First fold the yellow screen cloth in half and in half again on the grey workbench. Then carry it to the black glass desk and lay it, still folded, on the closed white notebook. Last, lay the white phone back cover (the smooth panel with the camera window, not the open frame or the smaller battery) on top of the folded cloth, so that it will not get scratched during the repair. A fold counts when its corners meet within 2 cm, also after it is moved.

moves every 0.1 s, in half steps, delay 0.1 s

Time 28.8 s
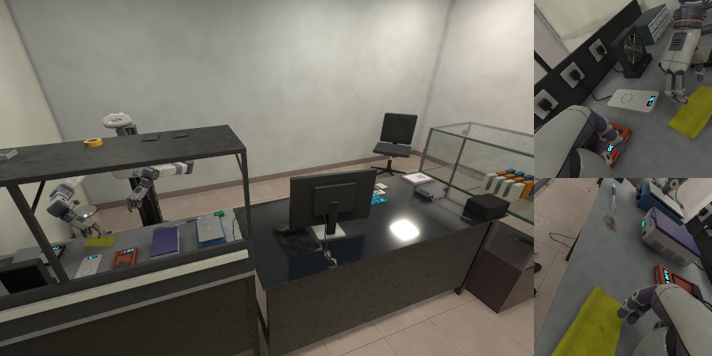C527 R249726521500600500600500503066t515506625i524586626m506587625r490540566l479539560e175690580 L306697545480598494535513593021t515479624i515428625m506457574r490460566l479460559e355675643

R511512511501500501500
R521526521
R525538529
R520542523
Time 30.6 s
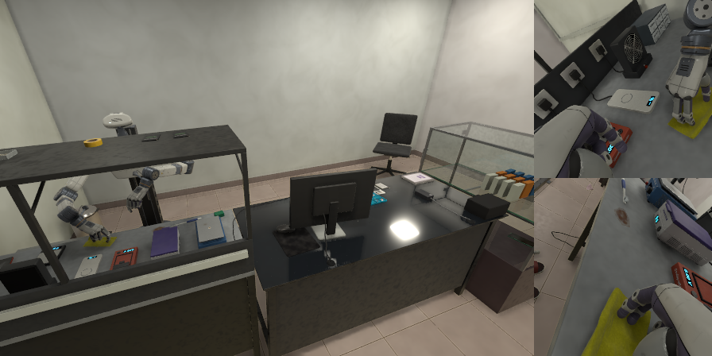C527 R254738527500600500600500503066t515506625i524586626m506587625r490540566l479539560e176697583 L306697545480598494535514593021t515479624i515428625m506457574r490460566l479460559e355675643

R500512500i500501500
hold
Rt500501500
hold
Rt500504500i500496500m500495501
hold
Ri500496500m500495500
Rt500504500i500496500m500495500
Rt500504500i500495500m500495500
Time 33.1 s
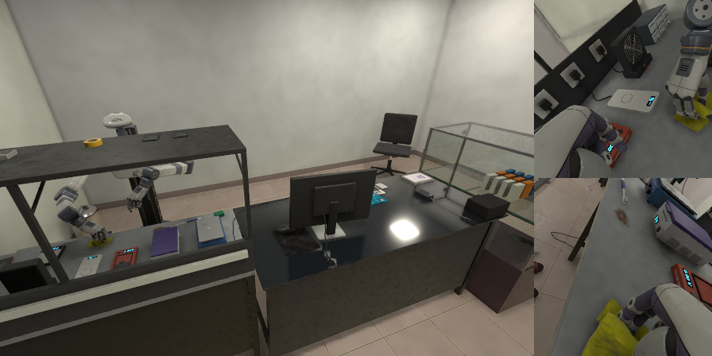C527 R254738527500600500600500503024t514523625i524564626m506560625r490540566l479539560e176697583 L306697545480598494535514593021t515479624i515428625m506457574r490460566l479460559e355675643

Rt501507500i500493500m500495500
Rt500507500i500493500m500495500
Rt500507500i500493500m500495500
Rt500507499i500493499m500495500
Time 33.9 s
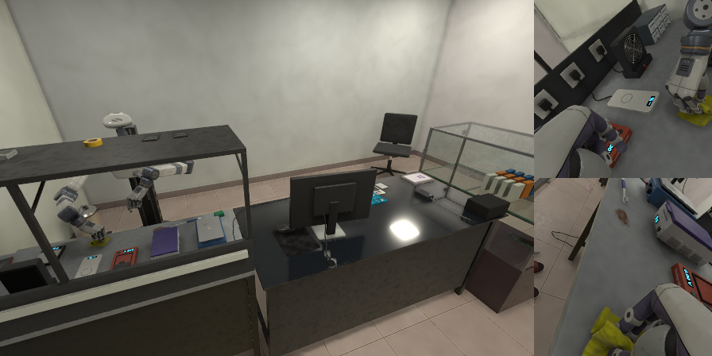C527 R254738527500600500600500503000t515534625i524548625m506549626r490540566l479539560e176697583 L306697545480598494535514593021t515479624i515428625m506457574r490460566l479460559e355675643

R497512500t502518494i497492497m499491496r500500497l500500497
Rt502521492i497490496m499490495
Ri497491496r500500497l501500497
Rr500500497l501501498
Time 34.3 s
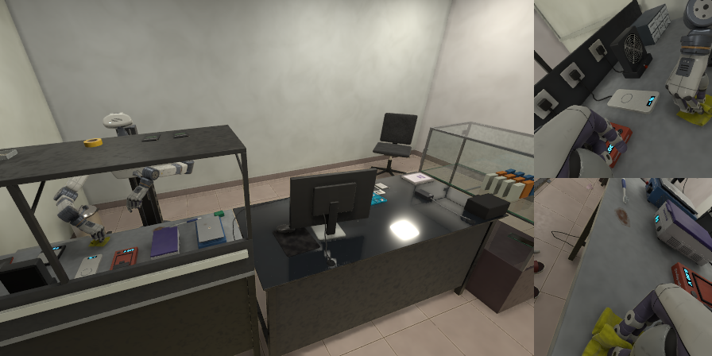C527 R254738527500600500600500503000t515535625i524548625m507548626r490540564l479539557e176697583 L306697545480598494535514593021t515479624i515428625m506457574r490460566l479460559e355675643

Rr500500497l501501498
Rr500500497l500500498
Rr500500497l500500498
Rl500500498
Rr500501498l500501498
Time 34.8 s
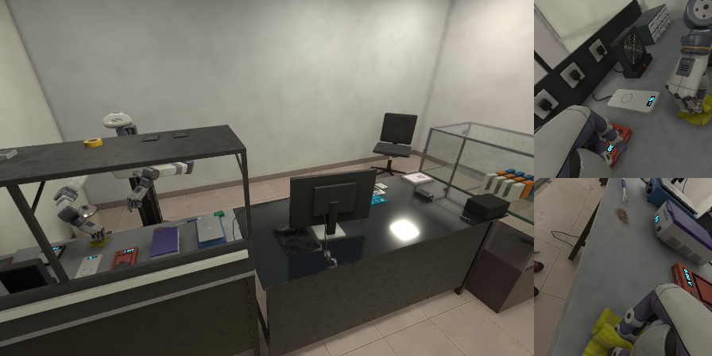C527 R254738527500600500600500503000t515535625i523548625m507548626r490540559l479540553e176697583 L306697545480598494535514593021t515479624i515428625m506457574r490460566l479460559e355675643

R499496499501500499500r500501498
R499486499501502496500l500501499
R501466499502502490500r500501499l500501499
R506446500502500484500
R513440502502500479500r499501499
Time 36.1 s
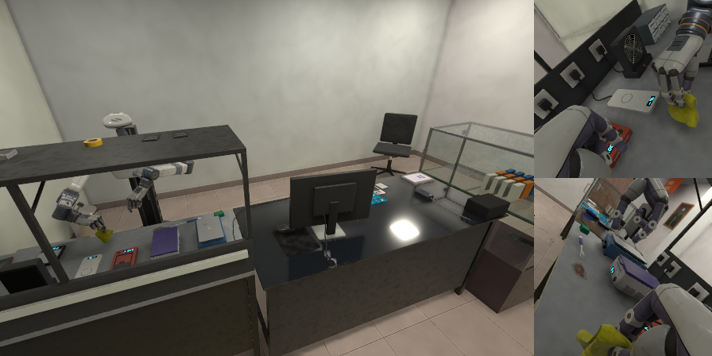C527 R265720526541591502591459502000t515535625i523548625m507548626r490543556l478542551e176701585 L306697545480598494535513593021t515479624i515428625m506457574r490460566l479460559e355675643

R500500500499502499500
hold
hold
hold
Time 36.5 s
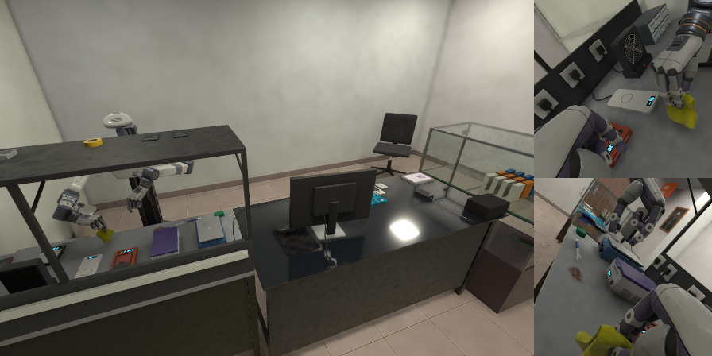C527 R266720526542591501591458501000t515535625i523548625m507548626r490543556l478542551e176702585 L306697545480598494535513593021t515479624i515428625m506457574r490460566l479460559e355675643

R487522501500498494500
R475542503500498486500
R462556501499500482500
R458554500500500480500
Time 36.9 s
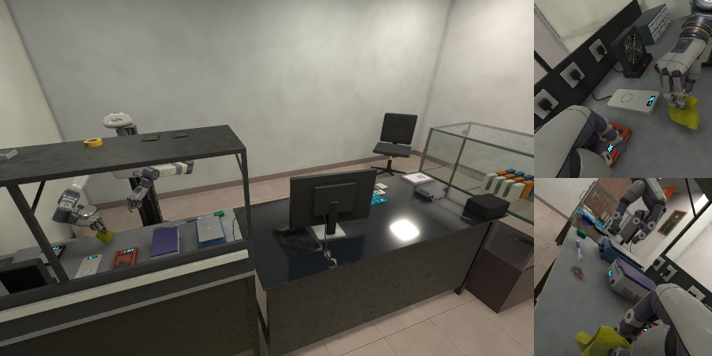C527 R264723526546589502589454502000t515535625i523548625m507548626r490543556l478542551e175705587 L306697545480598494535513593021t515479624i515428625m506457574r490460566l479460559e355675643

R452548500500500480500
R449540500500500483500
R455530500500500486500
R465522498500500489500
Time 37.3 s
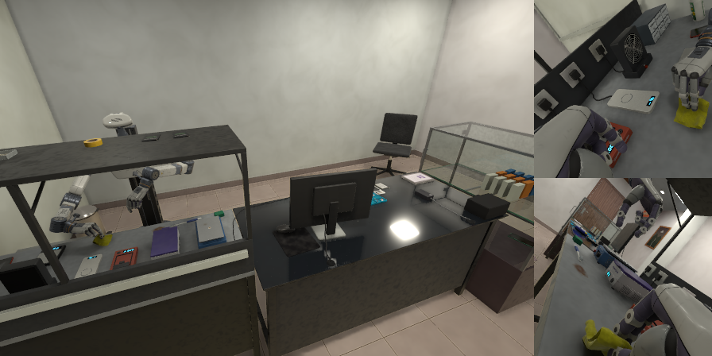C527 R255732526557582501582443502000t515535625i523548625m507548626r490543556l478542551e171712593 L306697545480598494535513593021t515479624i515428625m506457574r490460566l479460559e355675643

R480512500
hold
hold
hold
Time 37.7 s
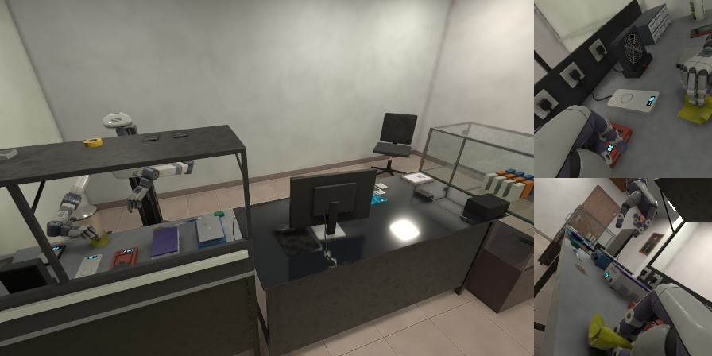C527 R251735526561579501579439502000t515535625i523548625m507548626r490543556l478542551e169714595 L306697545480598494535513593021t515479624i515428625m506457574r490460566l479460559e355675643

Rt502518494i498494498m499494496r500500501
Rt501504498i501506501m500507499r500499502l501498502
Rt500489500i501518502m500522501r500498505l501498506
Rt500483499i501524500m500524500r500498508l500499505
Ri500520500m499519500l500499503
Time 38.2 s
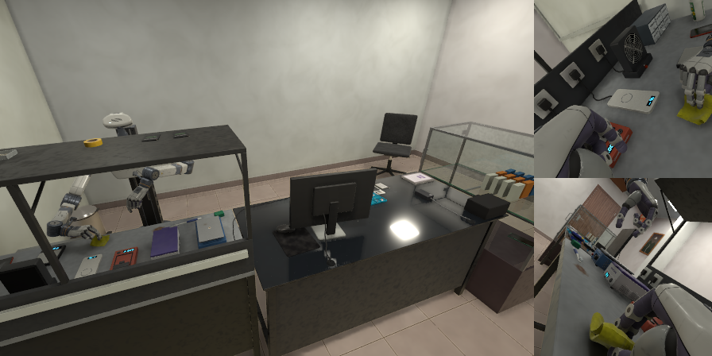C527 R251735526561579501579439502013t515532624i524559626m507561626r490542560l479540555e169714595 L306697545480598494535513593021t515479624i515428625m506457574r490460566l479460559e355675643

Rt500491500i499511499m499508499r500499505l500500502
Rr500500502
Rt500495501l500500502
Rr500500501
Rt499494501
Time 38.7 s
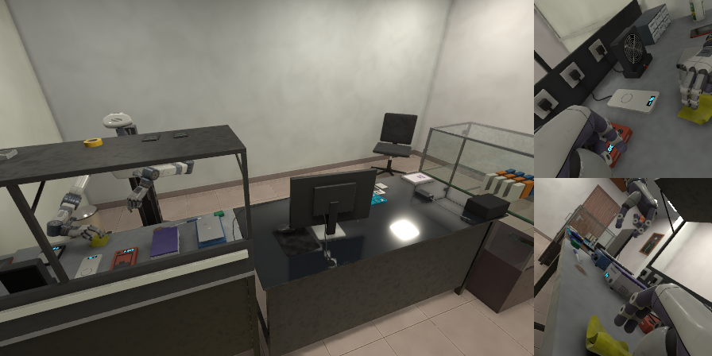C527 R251735526561579501579439502037t515522624i523574625m506574625r490541566l478539558e169714595 L306697545480598494535513593021t515479624i515428625m506457574r490460566l479460559e355675643

Rl501500501
Rt499494501
Rt499493500
hold
R493498499500500506500
R482488498500500520500t500493501e475478488
R475476497500500531500t500493501e465460478
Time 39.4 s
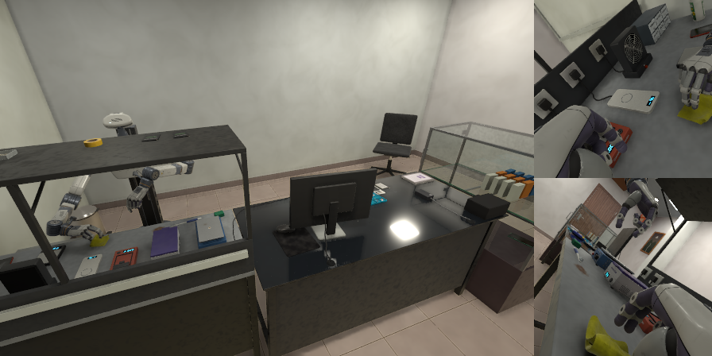C527 R250734526559581501581441502040t515519624i523574625m506574625r490540566l479539559e169714595 L306697545480598494535513593021t515479624i515428625m506457574r490460566l479460559e355675643

R473464496498500538500t500498500
R476458493500498540500t500503500
R480456489500498540500t500505500
R487456484500500540500
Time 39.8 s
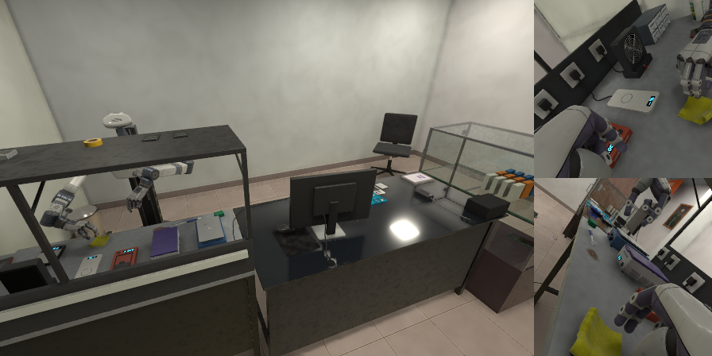C527 R244728525537593501593463503043t515516625i523574625m506574625r490540566l479539559e163705590 L306697545480598494535513593021t515479624i515428625m506457574r490460566l479460559e355675643

R492458483498500538500
R493466484498500530500
R496482493500500517500
hold
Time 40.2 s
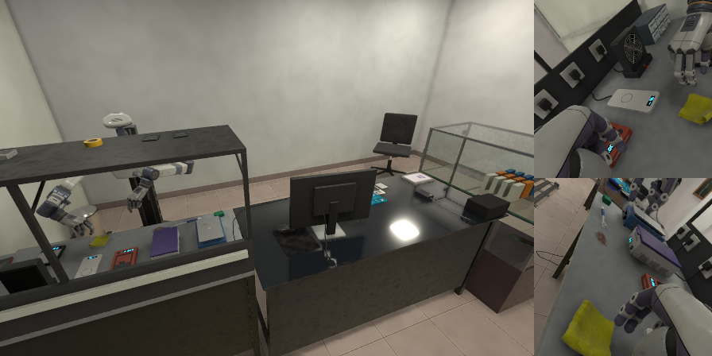C527 R241721522515599500599485503040t515519625i523574625m506574625r490540566l479539559e165694583 L306697545480598494535513593021t515479624i515428625m506457574r490460566l479460559e355675643

R500500500
hold
R504502501
R515518510500498508500
R527540519498498518500
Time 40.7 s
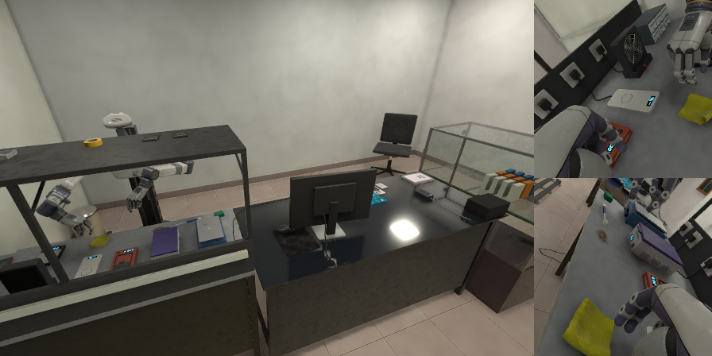C527 R241721522514599500599486503040t515519625i523574625m506574625r490540566l479539559e166693583 L306697545480598494535513593021t515479624i515428625m506457574r490460566l479460559e355675643

R532556522498496521500
R527564519500498517500
R515558510500498508500
R506546503499500504500
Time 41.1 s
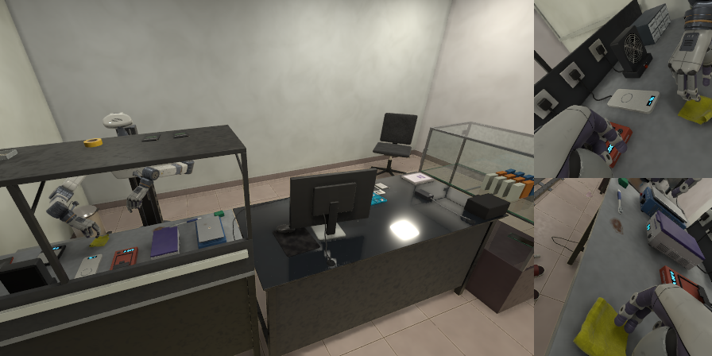C527 R246730525502600500600498505040t515519625i523574625m506574625r490540566l479539559e170695583 L306697545480598494535513593021t515479624i515428625m506457574r490460566l479460559e355675643

R501526501
R501510501500500500500
hold
hold
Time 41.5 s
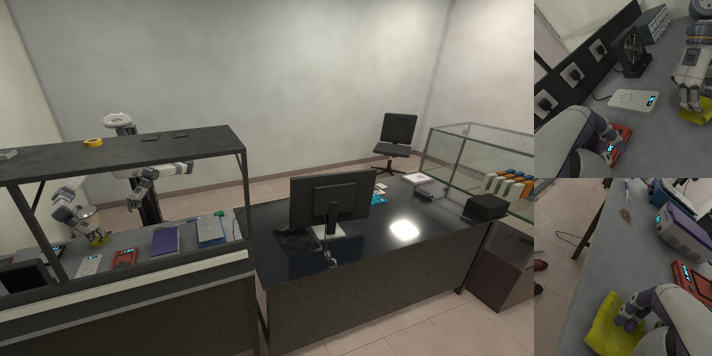C527 R247737526500600500600500505040t515519625i523574625m506574625r490540566l479539559e171697583 L306697545480598494535513593021t515479624i515428625m506457574r490460566l479460559e355675643

R500500500
R500502500
R500504500
R500506500
R500508500
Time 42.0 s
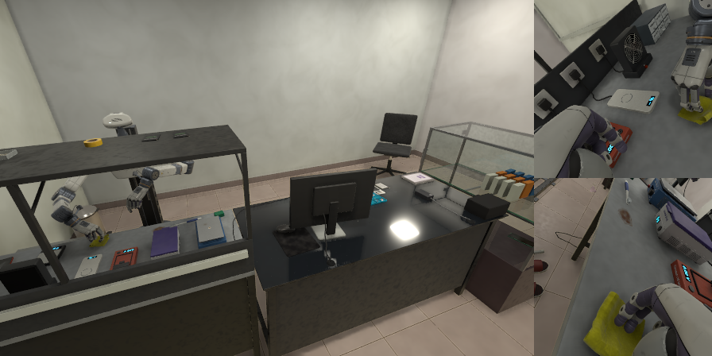C527 R247737526501600500600499505040t515519625i523574625m506574625r490540566l479539559e172697583 L306697545480598494535513593021t515479624i515428625m506457574r490460566l479460559e355675643

R500508500
R500508500
hold
hold
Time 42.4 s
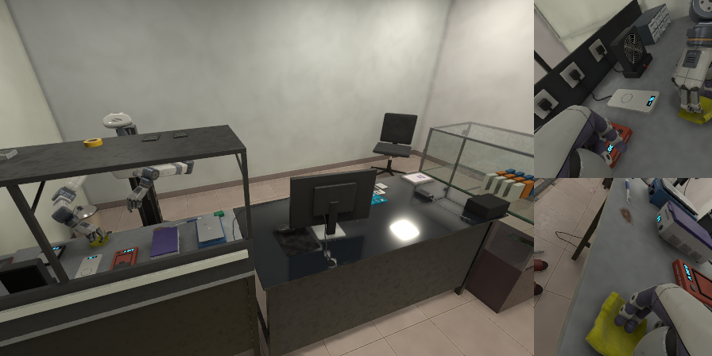C527 R247738526501600500600499505040t515519625i523574625m506574625r490540566l479539559e172698584 L306697545480598494535513593021t515479624i515428625m506457574r490460566l479460559e355675643

R499506499i501500500
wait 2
Rt500506500i500496501m500496501
Ri500495500
Rt500506500i500495500m500495500
Rt500505500i500493500m500494500
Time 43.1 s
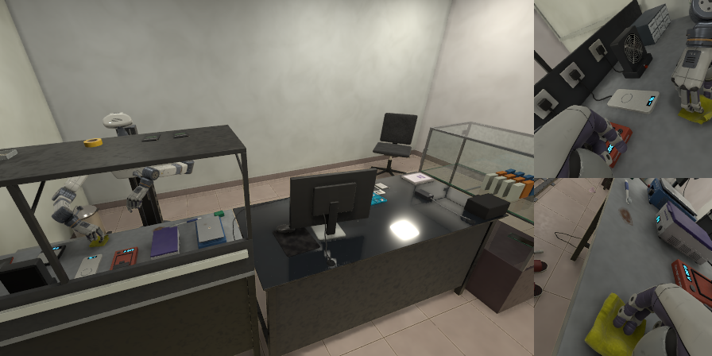C527 R247738526501600500600499505032t515524625i524571626m506571626r490540566l479539559e172698584 L306697545480598494535513593021t515479624i515428625m506457574r490460566l479460559e355675643

Rt500505500m500495500
Rt500505500i500494500m500495500
Rt500505500i500493500m500494500
Rt500505500i500493500m500495500
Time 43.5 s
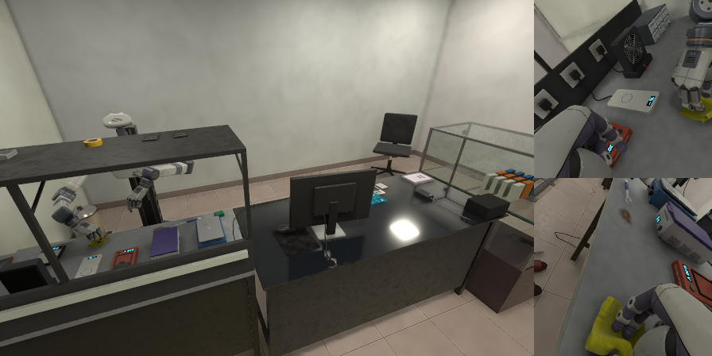C527 R247738526501600500600499505020t515530625i524564626m506565625r490540566l479539559e172698584 L306697545480598494535513593021t515479624i515428625m506457574r490460566l479460559e355675643

Rt500505500i500493500m500495500
Rt500506500i500493500m500494500
Rt500506500i500493500m500495500
Rt500506499i499492499m500494499
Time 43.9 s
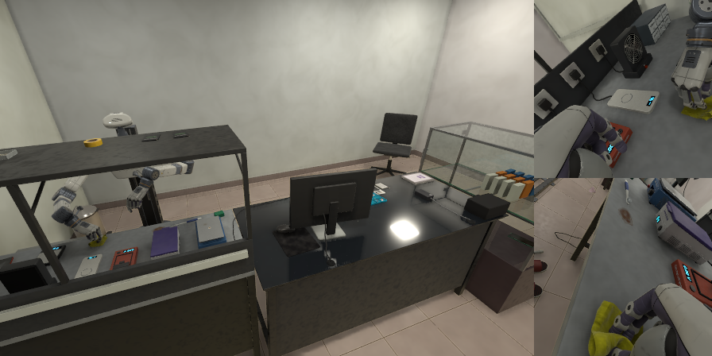C527 R247738526501600500600499505006t515536625i524556626m506558626r490540566l479539559e172698584 L306697545480598494535513593021t515479624i515428625m506457574r490460566l479460559e355675643

Rt500506499i499492498m500494499
Rt500507500i499493498m500494500
Rt500503500i500498499m500495500
Rt500502499
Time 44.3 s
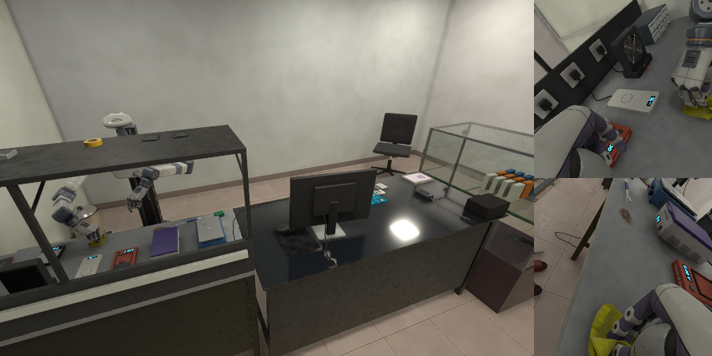C527 R247738526501600500600499505000t514538626i525551626m507553626r490540566l479539559e172698584 L306697545480598494535513593021t515479624i515428625m506457574r490460566l479460559e355675643

Rt501511496i498495498m499495497r500500499
Rt502518494i497492497m499493496r500500497l500500498
Rt503523492i497489497m499491495
Rr500500497l501500497
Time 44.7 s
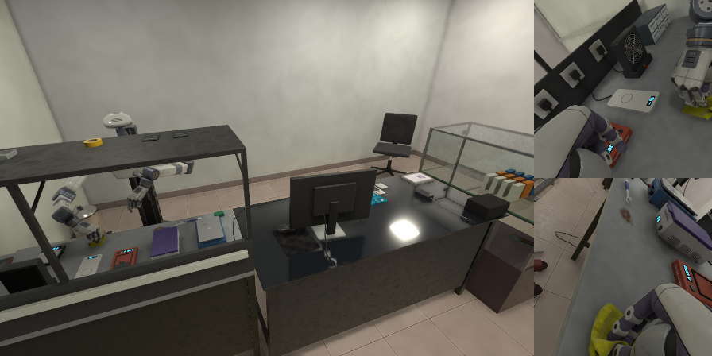C527 R247738526501600500600499505000t514538625i524551626m507552626r490540565l479539558e172698584 L306697545480598494535513593021t515479624i515428625m506457574r490460566l479460559e355675643

Rr500500497
Rt502523491m498490495r500500497l501500498
Rr500500497l500500498
Rr500500497l500500498
Rl500500498
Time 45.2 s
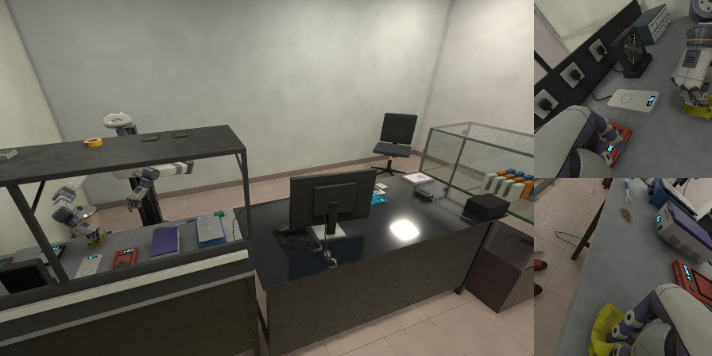C527 R247738526501600500600499505000t514538625i525549625m506552626r490540560l479539555e172698584 L306697545480598494535513593021t515479624i515428625m506457574r490460566l479460559e355675643

Rr500501497l500501498
Rl500501498
hold
Rr499501499l500501499
Rt503523492
Rr499501499l500501499
Rr500501499
hold
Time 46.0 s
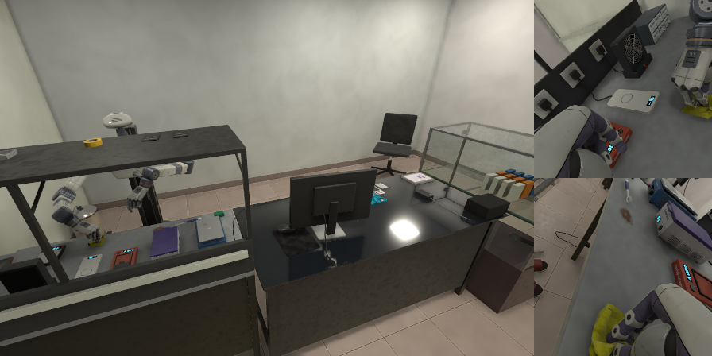C527 R247738526501600500600499505000t514538626i525549625m506552626r490542556l478542551e172698584 L306697545480598494535514593021t515479624i515428625m506457574r490460566l479460559e355675643

Rr500501499
R499504501
R500490500501500493500
R503470500502500482500
R506446500502500470500
R508428503502502465500
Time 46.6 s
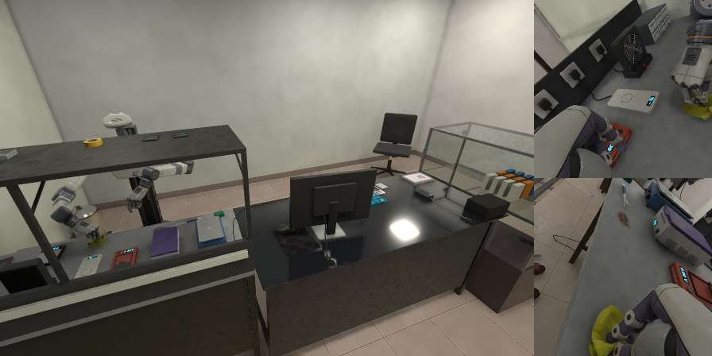C527 R248736526506600500600494505000t514539626i525549625m506552626r490543556l478542551e171698584 L306697544480598494535513593021t515479624i515428625m506457574r490460566l479460559e355675643

R508418506500512469500
R508412506497524475500
R508412509497532480500
R510412510497536483500
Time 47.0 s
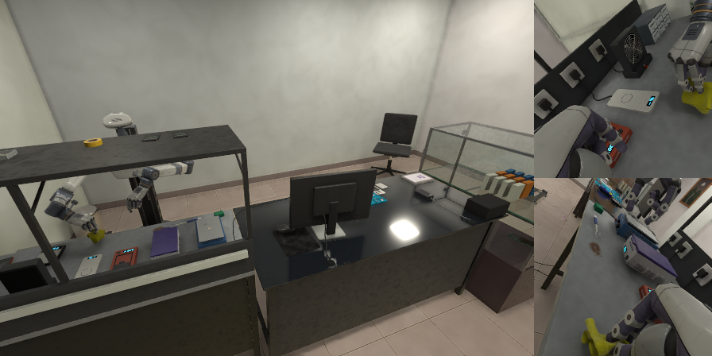C527 R250720527526597499597474497000t513539626i525549625m506552626r490543556l478542551e165700586 L306697544480598494535513593021t515479624i515428625m506457574r490460566l479460559e355675643

R510414510497536483500
R511416509497536483500
R508428509497530486500e475490503
R507442507497524489500
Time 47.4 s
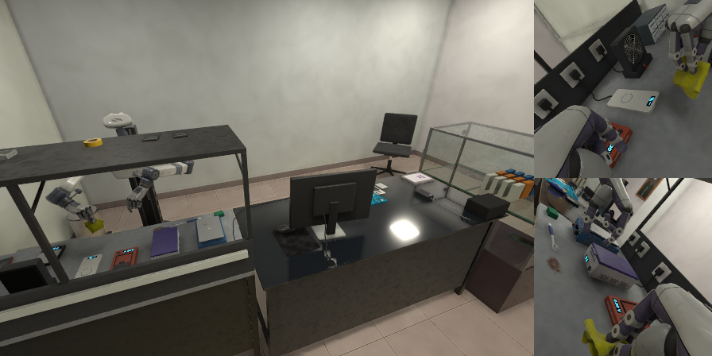C527 R252703528535593489590463475000t513539625i525548625m506552626r490543556l478542551e158699588 L306697545479598494535513593021t515479624i515428625m506457574r490460566l479460559e355675643

R503466503499514493500
hold
hold
R500502500
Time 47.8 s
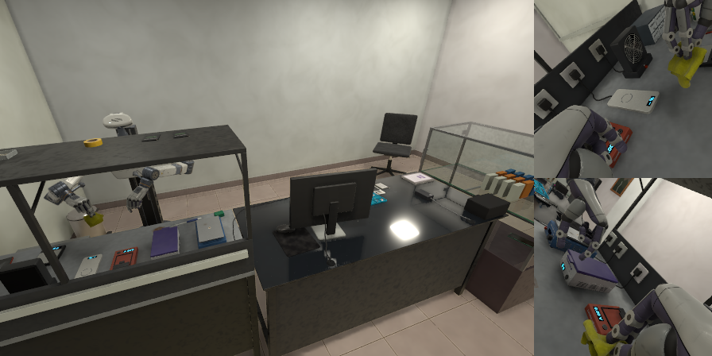C527 R253695529539591484584458466000t513539625i525548625m506552626r490543556l478542551e156698588 L306697545480598494535513593021t515479624i515428625m506457574r490460566l479460559e355675643

hold
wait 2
B500503501
B500507502
B500513503
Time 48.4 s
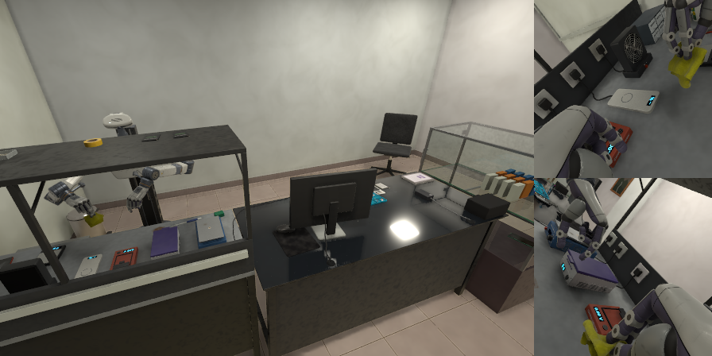C527 R254695529539591484584458466000t513539625i525548625m506552626r490543556l478542551e156698588 L306697545480598494535513593021t515479624i515428625m506457574r490460566l479460559e355675643

B500518504
B500523506
B500528507
B500534508
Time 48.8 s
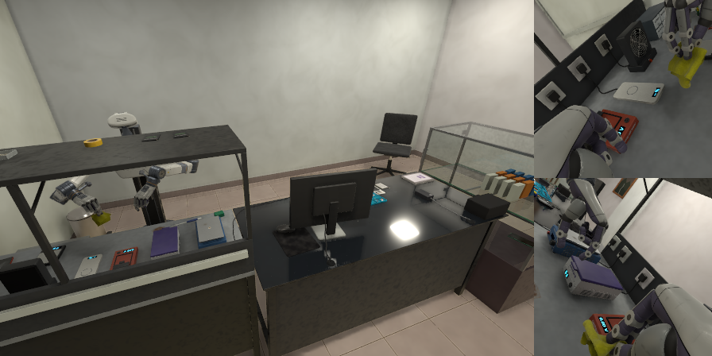C527 R264695532539591485585458468000t513539625i525548625m506552626r490543556l478542551e164698589 L316697549480598493534513593021t515479624i515428625m506457574r490460566l479460559e362675647

B501538510
B501542511
B501547512
B502552513
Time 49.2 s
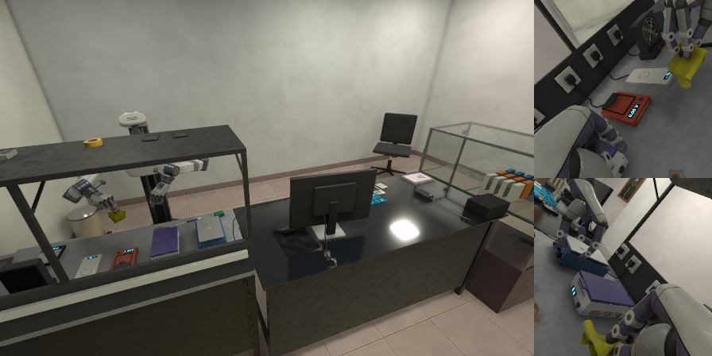C527 R285695538540591486586458470000t513539625i525548625m506552626r490543556l478542551e182698592 L336697556480598493531513594021t515479624i515428625m506457574r490460566l479460559e378675656

B503555514
B503558514
B504561515
B505565516
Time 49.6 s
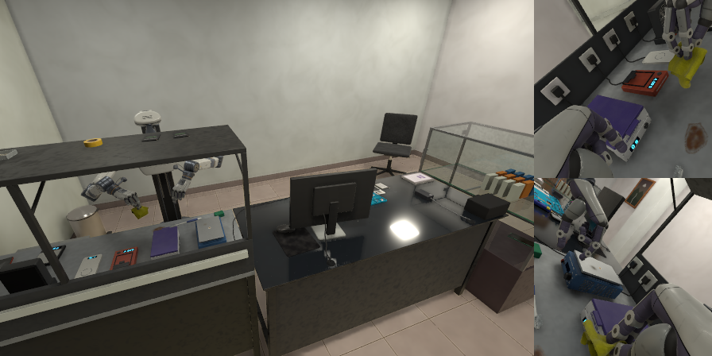C527 R314695548540591488587458474000t513539625i525548625m506552626r490543556l478542551e209698597 L365697568480598492527513595021t515479624i515428625m506457574r490460566l479460559e402675669

B506568517
B507570518
B508572518
B509573518
